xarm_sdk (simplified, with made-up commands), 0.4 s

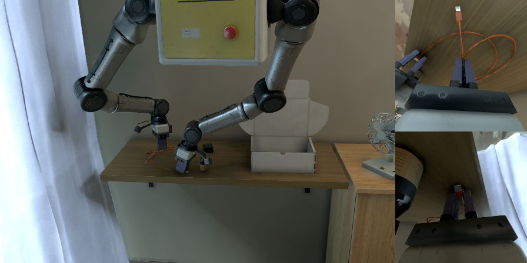R 213 211 18, 4 34 -94, -99 10 0, 14. L 289 326 71, -12 -8 -99, 80 59 -15, 4. Base. Camera -1110 -295 683, 89 29 -34, 30 -95 -4
right.set_servo_cartesian([212.8, 210.7, 17.8, 180.0, 19.8, -96.0])
right.set_gripper_position(131)
left.set_servo_cartesian([288.8, 325.6, 70.8, -171.6, -0.3, 126.4])
left.set_gripper_position(33)
base.move(0.0, 0.0, 0.0)

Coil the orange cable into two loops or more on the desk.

right.set_servo_cartesian([212.5, 210.7, 16.8, 179.9, 19.8, -96.0])
right.set_gripper_position(97)
left.set_servo_cartesian([248.8, 299.6, 47.5, -169.2, 0.0, 90.1])
left.set_gripper_position(43)
base.move(0.1, 0.0, 0.0)
